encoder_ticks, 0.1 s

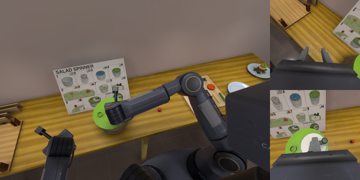R joints -35 65 50 79 84 -91 103, 448 205 201, 71 -8 -70, -10 -99 1, 0. L joints 121 56 124 124 84 -75 55, 326 517 185, 49 41 -76, 64 -77 0, 45. Torso joints 523. Base. Camera -1 212 840, 62 -15 -77, -26 -97 -2
1653,2786,2621,2948,3006,1014,3224,0,3426,2686,3458,3460,3007,1198,2674,45,523,0,0,2048

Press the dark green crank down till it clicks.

1643,2813,2607,2938,2993,1026,3240,0,3426,2686,3458,3461,3008,1198,2675,45,523,0,0,2048
